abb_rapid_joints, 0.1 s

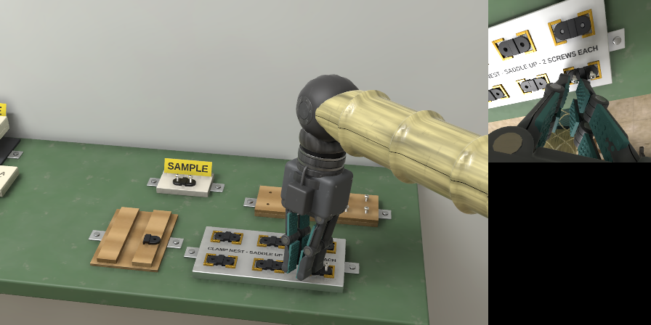R joints 105 33 72 91 -68 -84 -110, 777 -103 847, -17 4 -98, -28 -96 1, 13. Torso joints 495. Camera -6 -358 1533, 77 34 -54, 41 -91 0
MoveAbsJ [104.8,33.4,72.1,90.8,-68.1,-84.2,-110.5], vmax, fine, tool0;
g_MoveTo 12.7;
Set_torso [494.9];

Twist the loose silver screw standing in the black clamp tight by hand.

MoveAbsJ [105.1,33.4,71.7,90.9,-67.7,-83.6,-108.7], vmax, fine, tool0;
g_MoveTo 7.7;
